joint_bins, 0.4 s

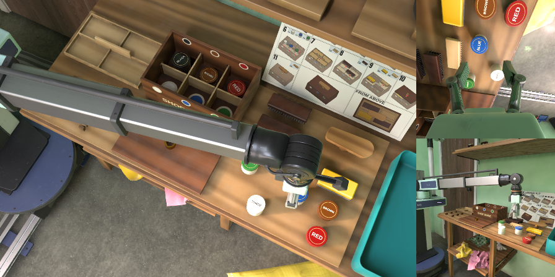R joints -10 95 256 247 1 -91 -4, 1011 174 137, 8 2 -100, 25 -97 0, 66. Torso joints 588. Base. Camera 988 -167 1236, -18 31 -93, 89 46 -2

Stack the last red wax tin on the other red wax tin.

138 119 150 150 134 144 81 177 128 128 128 128
